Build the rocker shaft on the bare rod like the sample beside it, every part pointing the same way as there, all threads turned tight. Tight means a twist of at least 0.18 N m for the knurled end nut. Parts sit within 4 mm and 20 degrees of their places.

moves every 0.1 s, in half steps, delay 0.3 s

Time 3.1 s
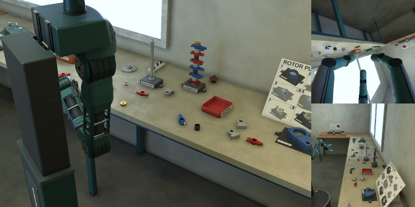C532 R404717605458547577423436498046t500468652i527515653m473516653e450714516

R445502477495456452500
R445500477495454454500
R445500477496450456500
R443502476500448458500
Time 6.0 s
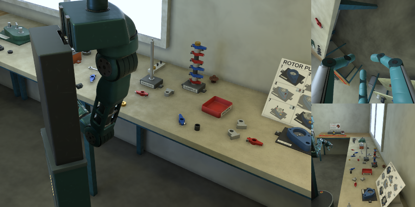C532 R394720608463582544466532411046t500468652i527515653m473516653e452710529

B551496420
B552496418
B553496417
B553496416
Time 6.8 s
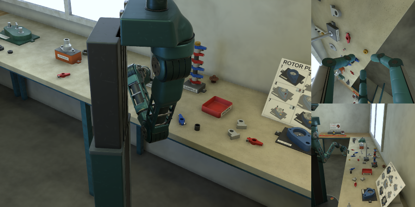C532 R489719631486582556429531436046t500468652i527515653m473516653e504710535

B547496427
B544496431
B540497438
B536497445
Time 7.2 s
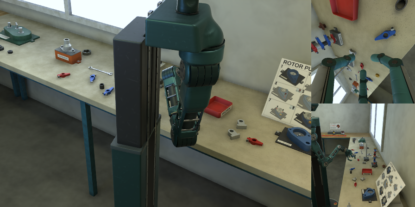C532 R539719625500582557416531455046t500468652i527515653m473516653e530710529

R496500501 B532498451
B528498457
B523498466
B517499473
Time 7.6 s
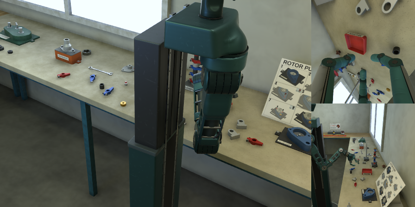C532 R575719613510582556409531471046t500468652i527515653m473516653e550710519

R497500501 B512499483
B507499489
R495500502 B501499495
B494499498
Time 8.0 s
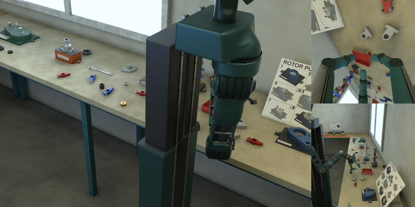C532 R593719604516582555407531480046t500468652i527515653m473516653e561710512

B488499497
B482499495
B476499494
B470499493
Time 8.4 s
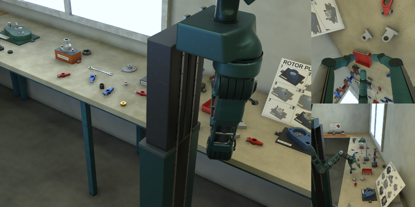C532 R593719604516582555407531480046t500468652i527515653m473516653e561710511

B465500492
B459500492
B454500493
B449500494
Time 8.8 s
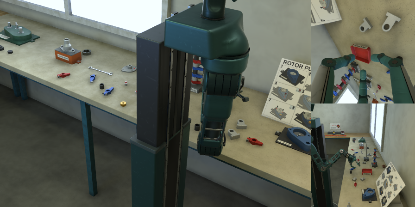C532 R583719610516582555407531480046t500468652i527515653m473516653e553710517

B445501493
B440501493
B436501495
B433501497
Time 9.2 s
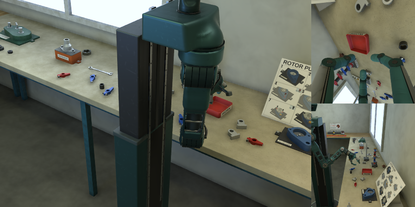C532 R567719622516582555407531480046t500468652i527515653m473516653e538710527

B431501497
B429502497
B427502498
B425501501
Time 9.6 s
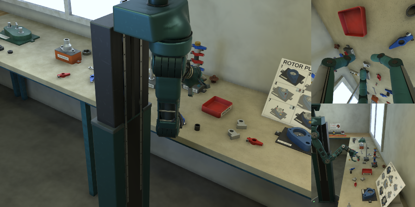C532 R545719637516582555407531480046t500468652i527515653m473516653e516710543

B424501503
B424501502
B425501501
B426501502
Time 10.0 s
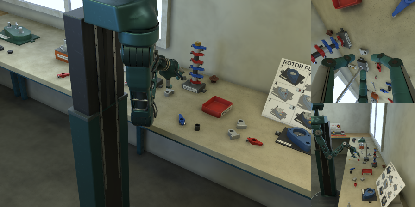C532 R520719655516582555407531481046t500468652i527515653m473516653e491710560

B427501502
B429501503
B431501503
B434500503
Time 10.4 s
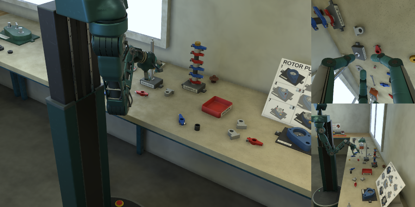C532 R494719673517582555407532481046t500468652i527515653m473516653e465710579

B438500503
B442500502
B446500501
B451500501
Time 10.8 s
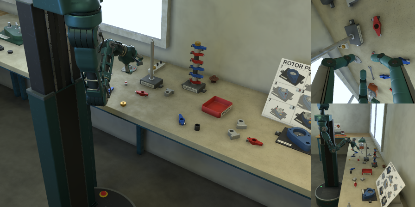C532 R470719691516582555407532480046t500468652i527515653m473516653e441710596

B456500501
B461500500
B466500500
B472500500
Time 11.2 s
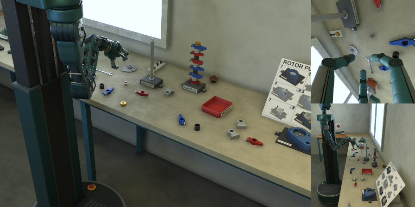C532 R452719703516582555407532480046t500468652i527515653m473516653e422710609

B478500500
B485500500
B491500500
B497500501
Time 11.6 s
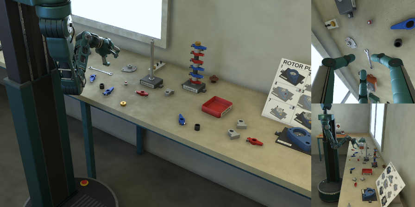C532 R440719711516582555407532480046t500468652i527515653m473516653e410710618

B500500509
B500500523
B500500539
R497500503 B500500553
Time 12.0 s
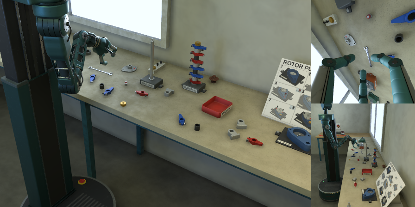C532 R437719713516582555407532480046t500468652i527515653m473516653e406710621

B500500563
R498500499 B500500570
B500500574
B500500575
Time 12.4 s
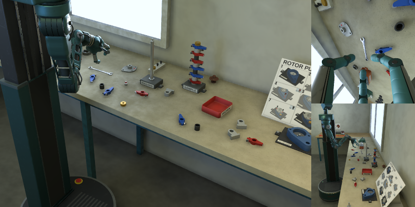C532 R424719719509582557411531468046t500468652i527515653m473516653e405710622

B500500571
B500500564
B500500555
B500500544
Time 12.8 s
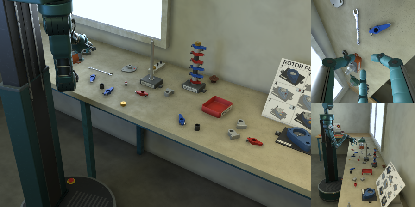C532 R398719724496582557419532450046t500468652i527515653m473516653e401710626

B500500529
B500501513
R502500501
hold
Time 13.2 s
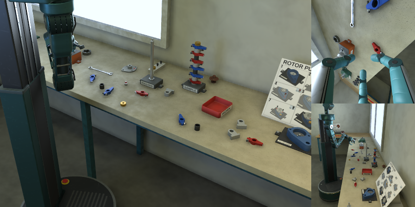C532 R380719724488582556428532438046t500468652i527515653m473516653e397710628

hold
hold
hold
R495510513491500497500 B500500500
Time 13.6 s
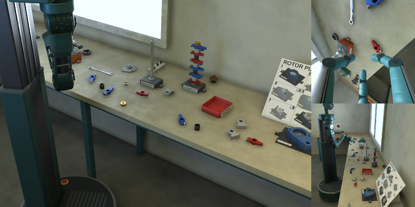C532 R379719724487582556429531437046t500468652i527515653m473516653e397710628

R492524529480500495500
R483540549467500493500
R477554560457500489500
R475554553451498488500
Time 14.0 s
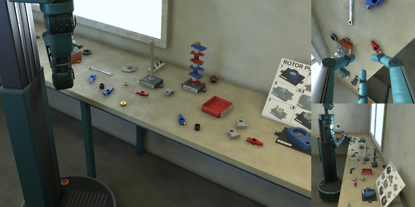C532 R379721726488584552429530436046t500468652i527516653m473516653e396709629

R477548536451498488500
R476544519457498489500
R478542490465498492500
R480544472474498495500
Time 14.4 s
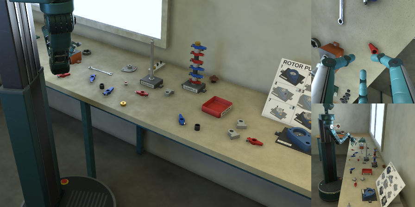C532 R374732736495597523431514429046t500468652i527516653m473516653e389699648

R489546477488498498500
R495542490
R499526496
R500508500
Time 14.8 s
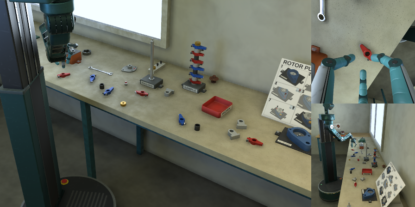C532 R370741734500600500433500426046t500468652i527516653m473516653e384689660

hold
hold
R506512496500496500500
R508526494500494500500
R506534494
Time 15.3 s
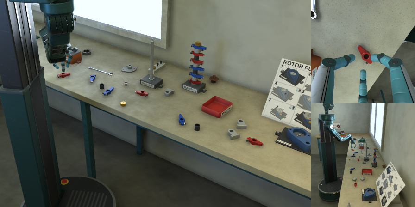C532 R370746733500600500433500426046t500468652i527516653m473516653e384690659

R503534497500498500500t500503500i498499500m502499500
R503532499t500503499i496498499m504498499
R500526500t500502500i498499500m502499500
R500514500t500503499i496498499m504498499
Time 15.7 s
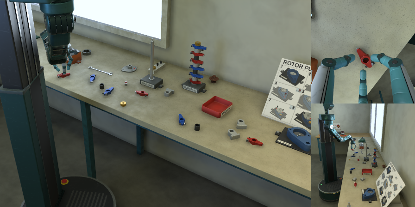C532 R371750732500600500435500424046t500468652i527516653m473516653e385691658

R500504500t500500501i501500500m500500501
Rm499500500
Rt500501501i499499501m501499501
Rt500505500i497498501m504498500
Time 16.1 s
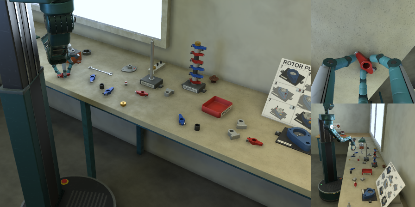C532 R371756732500600500435500424040t500471652i524514652m476514652e385691658

Rt500506500i496498500
Rt500506500i495497500m505497500
Rt500506500i499499500m501500500
Rt500502499i497498499m503498499
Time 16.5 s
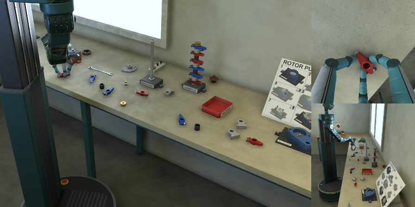C532 R371756732500600500435500424035t500474653i523513653m478513653e385691658

Rt500505498i491495496m509495496
Rt500508496i485491493m514492493
Rt500509496i483491492m515492493
Rt500506497
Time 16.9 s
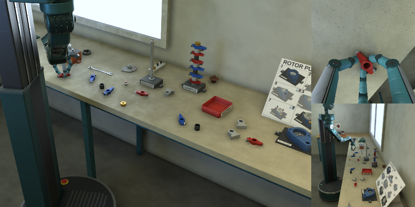C532 R371756732500600500435500424031t500479653i522513653m479512653e385691658

Ri484491492m513494494
Ri484492492m513494494
Ri484492492m513495494
Ri483492492m513495494
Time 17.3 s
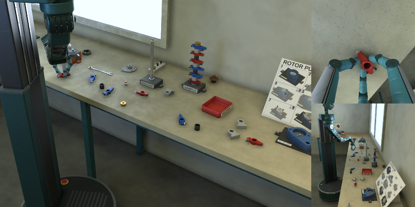C532 R371756732500600500435500424026t500483651i522513653m482511652e385691658

R500490500i483492492m513495494e499490502
R500474500i483492492m513496494e499474502
R500458500t500503498i483492492m513496494e500460500
R500448500i483492492m513497494e500456500
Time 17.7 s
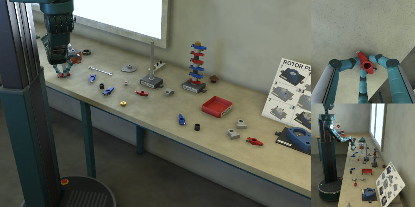C532 R371756732500600500435500424026t500484650i522513653m482510651e385691658

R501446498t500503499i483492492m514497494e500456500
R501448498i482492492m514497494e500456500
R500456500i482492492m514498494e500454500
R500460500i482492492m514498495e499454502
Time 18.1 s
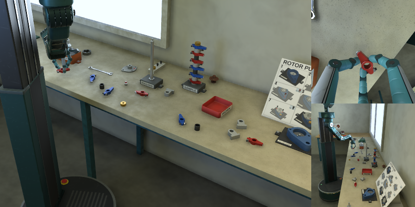C532 R371746732500600500435500424026t500483650i522513653m482510651e385684658

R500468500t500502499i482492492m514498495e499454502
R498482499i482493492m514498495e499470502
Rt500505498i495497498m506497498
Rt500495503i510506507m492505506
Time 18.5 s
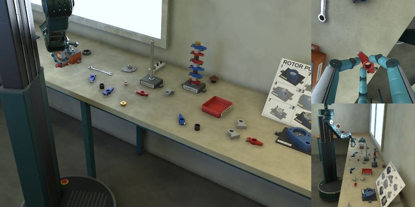C532 R371737732500600500435500424016t500485650i516509650m486508650e385675658

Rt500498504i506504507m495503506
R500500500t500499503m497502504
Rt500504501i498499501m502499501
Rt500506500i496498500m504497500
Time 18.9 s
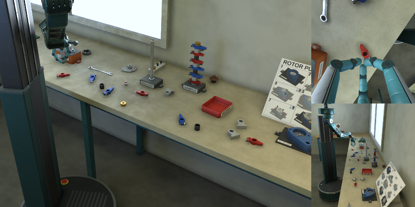C532 R371736732500600500435500424011t500485651i511506650m489506650e385671658

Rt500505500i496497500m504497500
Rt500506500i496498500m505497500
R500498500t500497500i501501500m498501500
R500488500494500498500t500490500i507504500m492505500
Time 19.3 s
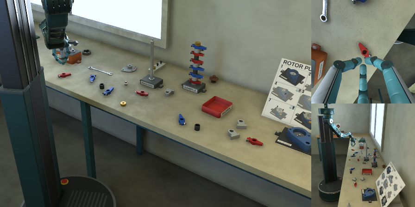C532 R371736732500600500435500424008t500488653i511506652m490506653e385671658

R500476500491500497500t500485500i512507500m487508500
R500460500t500483500i515509500m484509500
R500450500500500500500t500487500i512507500m487507500
R501452498506500502500
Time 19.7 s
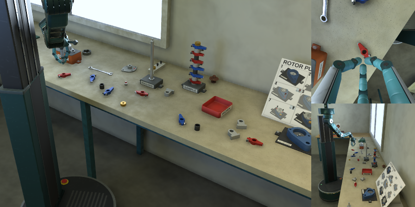C532 R371734732501600498435499424014t500484653i513507652m488507652e384670658

R501464498508500503500
R501480498
hold
hold
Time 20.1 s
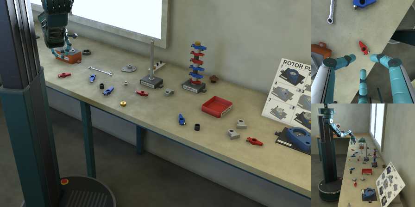C532 R371725732500600499435499424045t500469653i526515652m473515653e384670659

hold
hold
hold
R500508500e500508500
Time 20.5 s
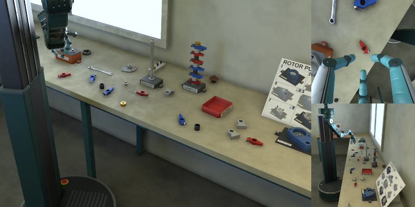C532 R371723732500600500435500424046t500469653i527515652m473516653e385671658

R500524500e500524500
R500540500e501540498
R500544500e501546498
R500536500e500540500
R500520500e500524500
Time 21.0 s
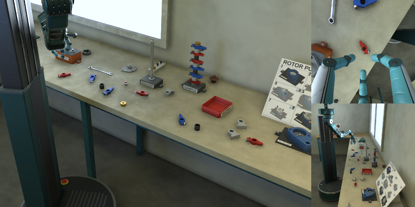C532 R371726732500600500435500424046t500469653i527515652m473516653e385673658

R500506500
hold
hold
hold
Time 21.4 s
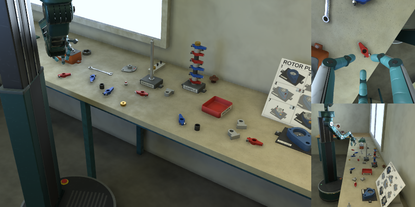C532 R371733732500600500435500424046t500469653i527515652m473516653e385681658

R503514499496502499500
R503528499492504497500
R504544501494504498500
R504552501500506500500
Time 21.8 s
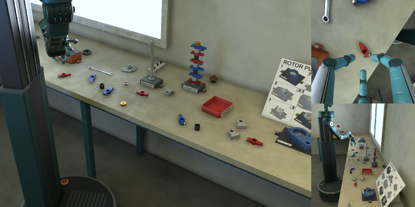C532 R371734732500600500435500424046t500469653i527515652m473516653e385681658

R504546499506506502500
R503532497508504503500
R503516497
hold
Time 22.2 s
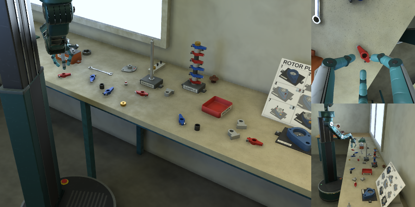C532 R372743732501600497432498426046t500469653i527515652m473516653e384679660

hold
R500516500
R500528500
R500534500
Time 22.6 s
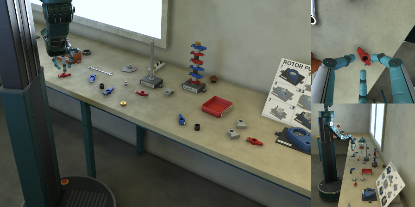C532 R372746732500600500432500427046t500469653i527515652m473516653e385681658

R500532500t500502500i498499500m502499500
R500528500t500504499i496498499m504498499
R500524500t500502500i498499500m502499500
R500514500
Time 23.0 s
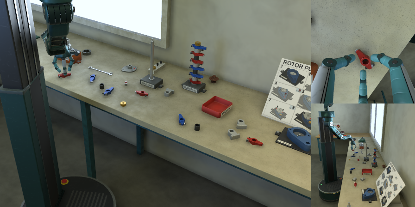C532 R372752732500600500432500427046t500469653i527515652m473516653e385680659

hold
hold
R500500500t500503500i498499500m502499500
Rt500506500i496498500m504498500
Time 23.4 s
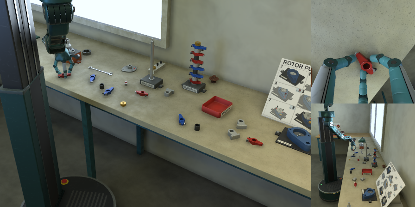C532 R372756732500600500432500427041t500471653i525514652m475515652e384678661

Ri496498500m504498500
Rt500506500i496498500m504497500
Rt500506500i499500500m501500500
Rt500501500m501499500
Rt500503498i493496497m507496497
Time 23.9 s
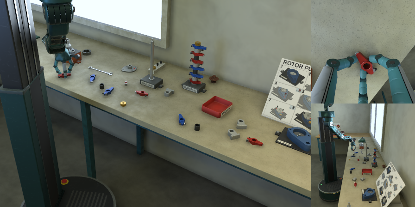C532 R372756732500600500432500427033t500477653i522513653m478513653e384678661

Rt500506496i487493494m512493494
Rt500510495i485491493m515492493
Rm513493494
Rt500506498i484491493
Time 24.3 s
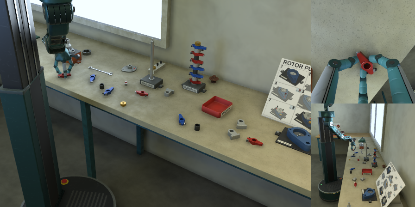C532 R372756732500600500432500427029t500480652i522513653m479512652e384678661

Rt500504498i485491493
Rm511494495
R500496500m511494495
R500476500m512495495
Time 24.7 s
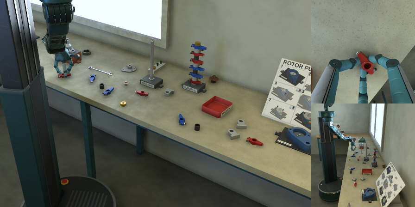C532 R372756732500600500432500427025t500484650i522513653m482511651e384678661

R500454500t500504499m512495495
R503432499502500501500m512495495
R510418497506500502500m512495495
R530420493518504504500m512496495
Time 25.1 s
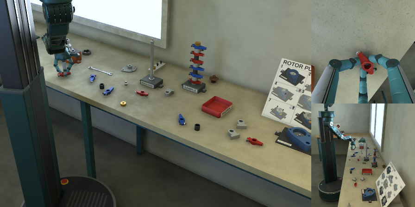C532 R372753732500600500432500427025t500484650i522513653m482511651e384679660

R551426492530508506500i484492492m512496495
R574432487544512507500i484492492m512496495
R590430484554514508500t500503498i484492492m512496495
R597428483555516506500i484492492m513496495
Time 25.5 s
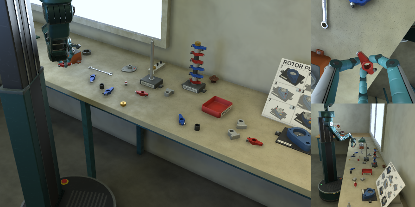C532 R376737731498600509430505429025t500484651i522513653m482511651e388685654

R598428485549518504500i484492493m513497495
R597428489536518500500i484492493m513497495
R596428491522518497500i483492493m513497495
R596428493510516497500i483492492m513497495
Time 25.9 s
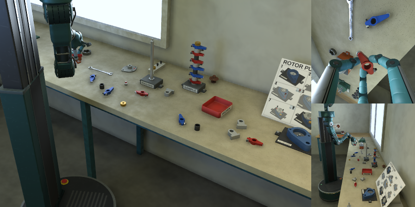C532 R395721729496589545423525442025t500484650i522513652m482511651e398697636

R596430491503518497500i483492492m513497495
R599434490501518496500i483492492m513498495
R603440489499518496500t501503499i483492492m513498495
R605442490499520496500i483492492m513498495
